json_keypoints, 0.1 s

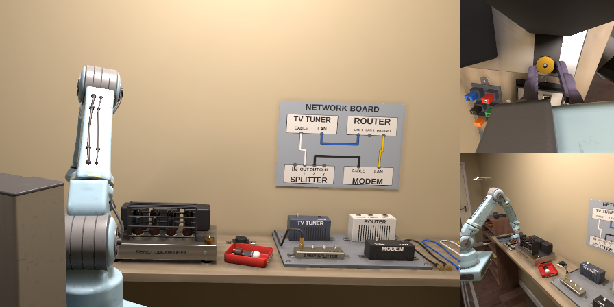R 440 271 81, 31 -30 -90, -70 -72 -1, 28. Base. Camera -661 -702 546, 88 46 -15, 47 -88 3
{"arm": {"points": [402.4, 306.0, 189.2, 456.7, 288.0, 81.0, 423.0, 253.2, 80.7]}, "base": [0.0, 0.0, 0.000]}

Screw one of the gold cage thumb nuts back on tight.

{"arm": {"points": [420.4, 293.8, 187.7, 474.5, 274.6, 79.5, 440.4, 240.0, 79.5]}, "base": [0.1, -0.2, -0.001]}
